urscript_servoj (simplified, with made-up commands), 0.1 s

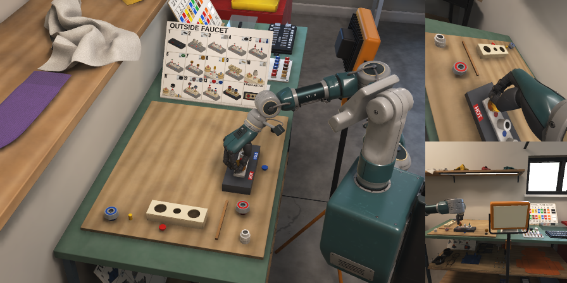R joints 110 67 -117 112 -72 45 159, 490 -179 85, -2 1 -100, 54 84 0, 0, tips 24 44 121, 22 52 126, 6 53 124, -10 42 56, -22 41 51. Torso joints 676. Base. Camera -121 940 1152, 42 -67 -60, -85 -53 0
servoj([1.9184, 1.1765, -2.0370, 1.9524, -1.2619, 0.7813, 2.7745])
rq_move(255)
set_thumb([0.024, 0.044, 0.121])
set_index([0.022, 0.052, 0.126])
set_middle([0.006, 0.053, 0.124])
set_ring([-0.010, 0.042, 0.056])
set_little([-0.022, 0.041, 0.051])
set_torso([0.676])
set_base([0.000, 0.000, 0.0000])

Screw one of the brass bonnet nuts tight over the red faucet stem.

servoj([1.9184, 1.1812, -2.0381, 1.9490, -1.2613, 0.7878, 2.7668])
set_thumb([0.018, 0.047, 0.117])
set_index([0.022, 0.050, 0.123])
set_middle([0.006, 0.050, 0.121])
set_ring([-0.010, 0.042, 0.057])
set_little([-0.021, 0.041, 0.051])
